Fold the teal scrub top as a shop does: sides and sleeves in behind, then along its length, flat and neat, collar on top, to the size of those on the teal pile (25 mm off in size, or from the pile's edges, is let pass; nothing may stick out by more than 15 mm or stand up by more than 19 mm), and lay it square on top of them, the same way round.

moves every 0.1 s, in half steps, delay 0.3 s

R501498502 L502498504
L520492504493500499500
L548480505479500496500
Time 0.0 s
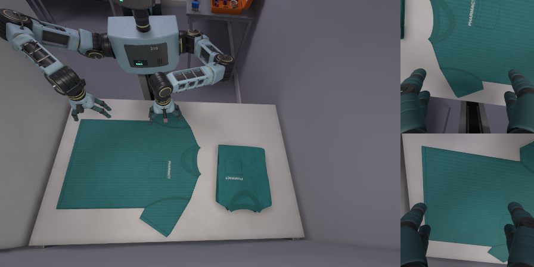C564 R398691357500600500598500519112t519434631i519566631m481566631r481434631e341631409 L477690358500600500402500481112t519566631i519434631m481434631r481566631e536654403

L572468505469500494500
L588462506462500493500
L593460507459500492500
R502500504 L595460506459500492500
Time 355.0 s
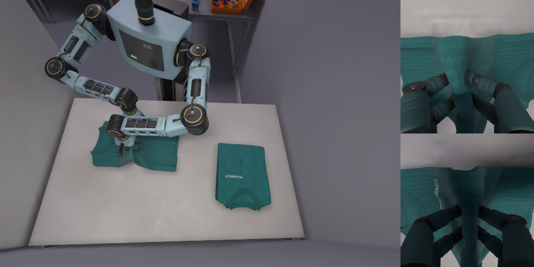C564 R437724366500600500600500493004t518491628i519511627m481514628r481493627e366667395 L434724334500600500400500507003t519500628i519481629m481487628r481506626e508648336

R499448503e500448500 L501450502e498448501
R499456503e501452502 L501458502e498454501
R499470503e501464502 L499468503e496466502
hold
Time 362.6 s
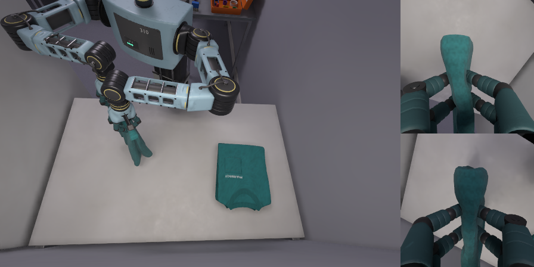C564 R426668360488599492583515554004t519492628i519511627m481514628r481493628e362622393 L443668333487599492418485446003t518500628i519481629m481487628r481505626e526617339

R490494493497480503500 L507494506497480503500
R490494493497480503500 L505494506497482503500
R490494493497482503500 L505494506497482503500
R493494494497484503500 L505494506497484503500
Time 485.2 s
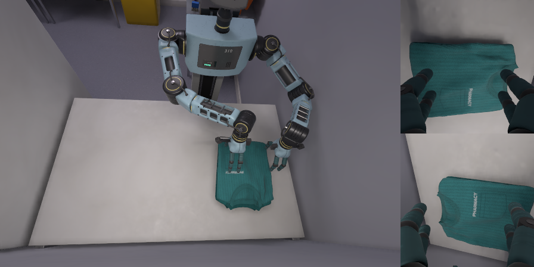C564 R553701320501597474497526597112t518434631i519566631m481566631r481434631e488660374 L605713324500599488504488401091t519553631i519445632m481446632r481554631e635680397

L506570495509500500500t500488500i500511500m500511500r500489500
L507570497511500500500t500488500i500511500m500511500r500489500
L505568498508500499500t500489500i500511500m500511500r500488500
L504566498508500499500t500495500i500512500m500512500r500488500
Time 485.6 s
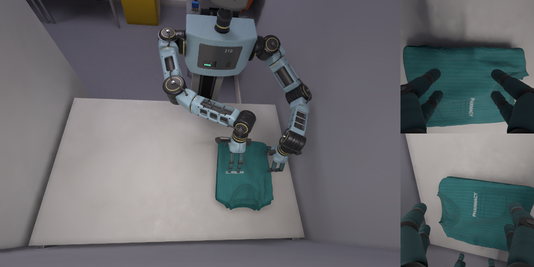C564 R553701320501597474497526597112t518434631i519566631m481566631r481434631e488660374 L606724322500600494504494400064t519538631i519457631m481457631r481542631e633683396

L500562500t500499500i500503500m500503500r500499500
L501554502t500492498i500512497m500512497r500488497
L501546502t500498500i500504499m500504499r500496499
L500534504t500493498i500513497m500513497r500487497
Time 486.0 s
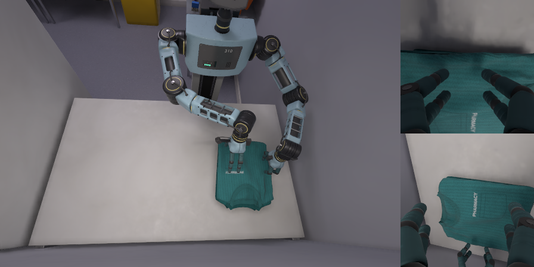C564 R553701320501597474497526597112t518434631i519566631m481566631r481434631e488660374 L607735321500600500503500400041t519527631i519470632m481470632r481529631e630685395

L499526503t500502501i500499501m500499501r500501501
L499518503t500502501i500499501m500499501r500502501
L499516503
L499514503
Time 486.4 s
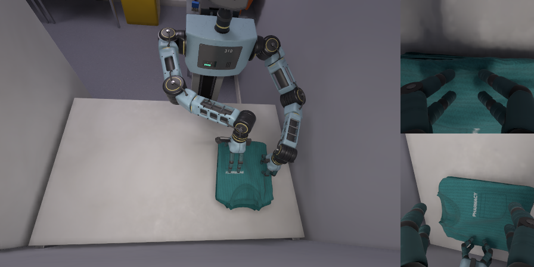C564 R553701320501597474497526597112t518434631i519566631m481566631r481434631e488660374 L608743321500600500503500400028t519522630i519478630m481478630r481522630e629688395

L499516503
L499516503
L496516502i500499500
L496514502
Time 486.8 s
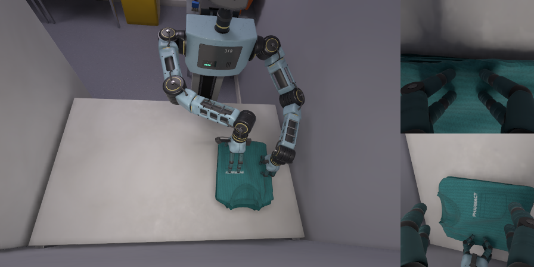C564 R553701320501597474497526597112t518434631i519566631m481566631r481434631e488660374 L608746321500600500503500400032t519524631i519476631m481476631r481525631e629688395

L497512503t500501500
Li500498500m500499500
hold
Li500497501
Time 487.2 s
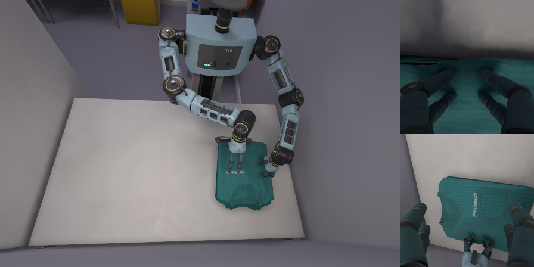C564 R553701320501597474497526597112t518434631i519566631m481566631r481434631e488660374 L608748321500600500504500400032t519524631i519476631m481475631r481525631e628689395

hold
hold
Li500497501
hold
Lt500502500m500498501
Li500497501r500499501
hold
Li500496501
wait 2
L499494503
L499484503
L497476503r500500499
L497470503
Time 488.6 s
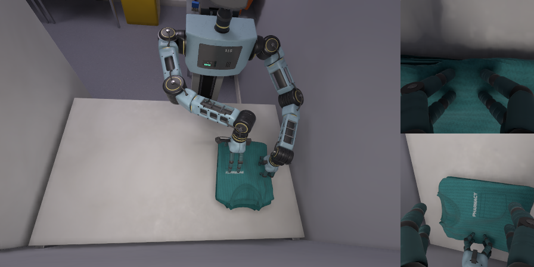C564 R553701320501597474497526597112t518434631i519566631m481566631r481434631e488660374 L608748321500600500504500400034t519525631i519475631m481475631r481525632e628689395

L497466503t500500501m500500499
L499466503t500499500i500501500m500501500
L499474503i500502499
hold
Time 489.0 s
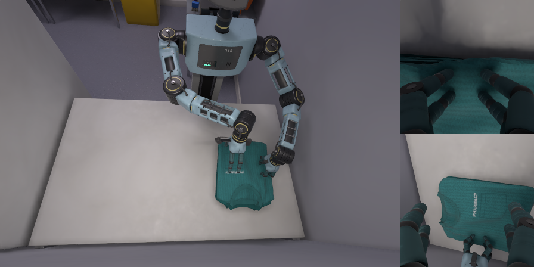C564 R553701319501597474497526597112t518434631i519566631m481566631r481434631e488660374 L608745321500600500503500400038t519526631i519472632m481474632r481525631e629688395

hold
Li500501500
hold
hold
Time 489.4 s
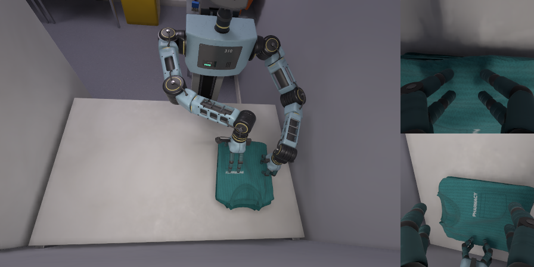C564 R553701320501597474497526597112t518434631i519566631m481566631r481434631e488660374 L608741321500600500504500400035t519525631i519474631m481475631r481525631e630687395

L497488503t500512500i500488500m500488499r500512500
L495476504497500499500t500524500i500476500m500476499r500524500
L494464505496500500500t500533500i500466500m500465499r500535500
L492456506494500501500t500529500i500468500m500467500r500533500
L492450506494500501500i500478499
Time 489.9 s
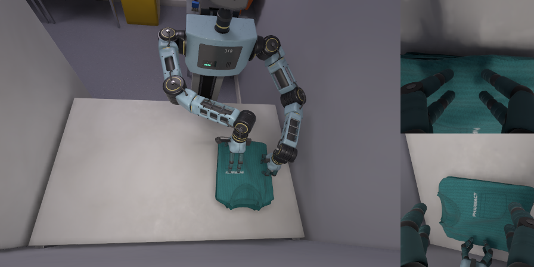C564 R553701320501597474497526597112t518434631i519566631m481566631r481434631e488660374 L608740321500600500503500400053t519535631i519466632m481467631r481533631e630686395

L492446506494500501500t500510499m500489499
L492442506494500501500
L492438506493500499500
L490438507493500499500
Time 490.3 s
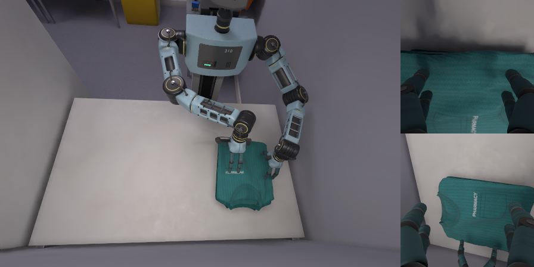C564 R553701320501597474497526597112t518434631i519566631m481566631r481434631e488660374 L607733322500600496503496400112t519564631i519436631m481435631r481565631e632685396

L490438507493500499500
L490438507494500501500
L492440506494500501500
L492444506494500501500e497492493
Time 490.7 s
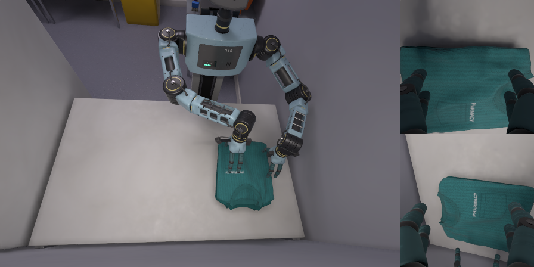C564 R553701320501597474497526597112t518434631i519566631m481566631r481434631e488660374 L606723322500600492503492400112t519566631i519434631m481434631r481566631e634682397

L492448506494500501500e498492495
L491454504496500500500
L494462505496500500500
L494474505
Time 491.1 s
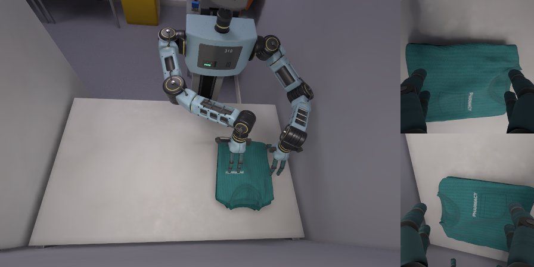C564 R553701320501597474497526597112t518434631i519566631m481566631r481434631e488660374 L605714323500599488504488401112t519566631i519434631m481434631r481566631e635680397

hold
hold
hold
hold
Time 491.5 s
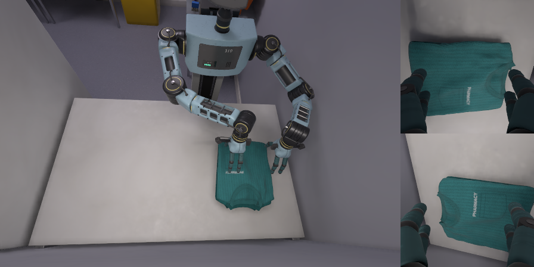C564 R553701320501597474497526597112t518434631i519566631m481566631r481434631e488660374 L604709323500599486504486401112t519566631i519434631m481434631r481566631e635679396

L498498501 B499500500
B492500500
B480500500
B466500500
L498492514 B454500500
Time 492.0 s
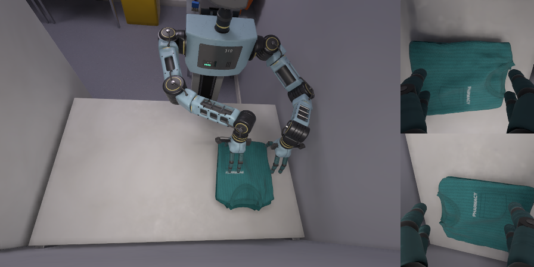C564 R553702320501597475497525597112t518434631i519566631m481566631r481434631e488660375 L604709324500599487504487401112t519566631i519434631m481434631r481566631e635679397

B445500500
B441500500
B442500500
B447500500
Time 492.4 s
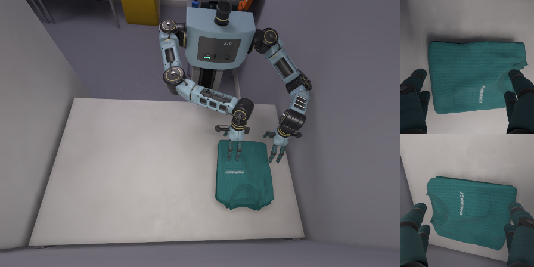C564 R552701340501597474497526597112t518434631i519566631m481566631r481434631e486660394 L603709344500599486504486401112t519566631i519434631m481434631r481566631e635679417

B454500499
B465500499
B478500500
hold
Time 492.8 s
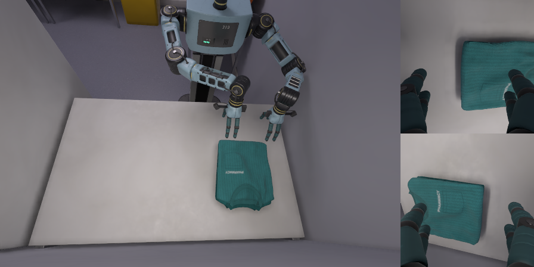C564 R551701364501597474497526597112t518434631i519566631m481566631r481434631e486660418 L602709367500599486503486401112t519566631i519434631m481434631r481566631e633679440

hold
hold
hold
hold
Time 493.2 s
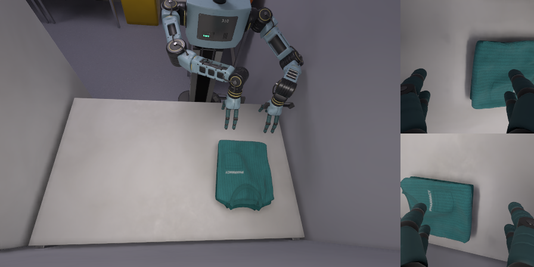C564 R551701369501597474497526597112t518434631i519566631m481566631r481434631e486660424 L602709373500599486503486401112t519566631i519434631m481434631r481566631e633679445

hold
hold
hold
hold
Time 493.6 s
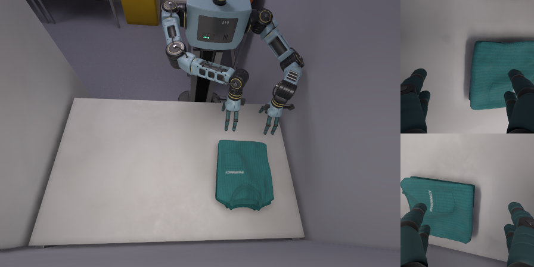C564 R551701369501597474497526597112t518434631i519566631m481566631r481434631e486660423 L602709373500599486504486401112t519566631i519434631m481434631r481566631e634679445

hold
hold
hold
hold
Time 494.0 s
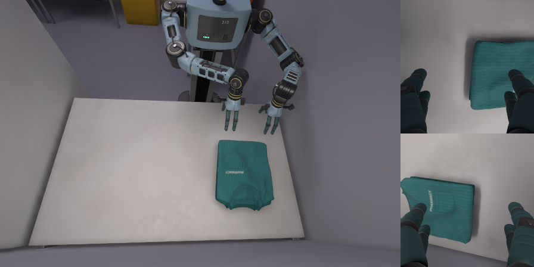C564 R551701369501597474497526597112t518434631i519566631m481566631r481434631e486660424 L602709372500599486503486401112t519566631i519434631m481434631r481566631e633679445

hold
hold
hold
hold
hold
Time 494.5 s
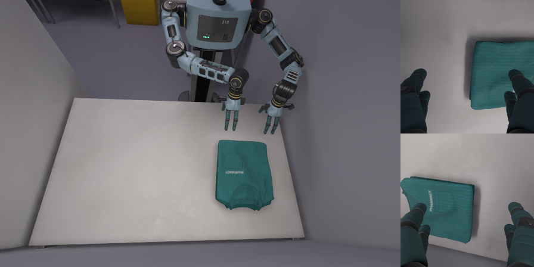C564 R551701369501597474497526597112t518434631i519566631m481566631r481434631e486660424 L602709372500599486503486401112t519566631i519434631m481434631r481566631e633679445

hold
hold
hold
hold
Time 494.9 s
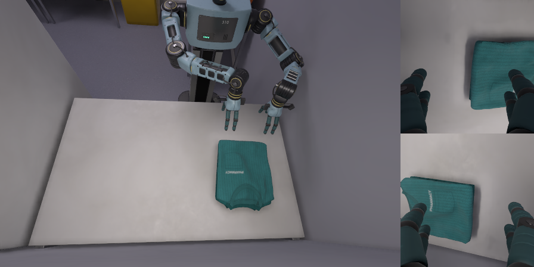C564 R551701369501597474497526597112t518434631i519566631m481566631r481434631e486660424 L602709373500599486503486401112t519566631i519434631m481434631r481566631e633679445

hold
hold
hold
hold
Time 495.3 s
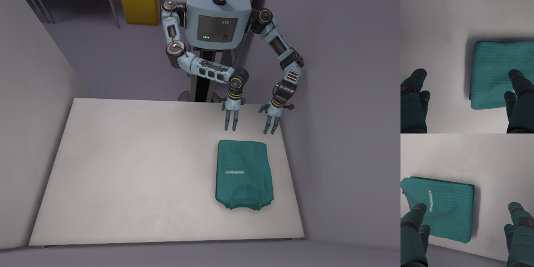C564 R551701369501597474497526597112t518434631i519566631m481566631r481434631e486660424 L602709372500599486503486401112t519566631i519434631m481434631r481566631e633679445

done
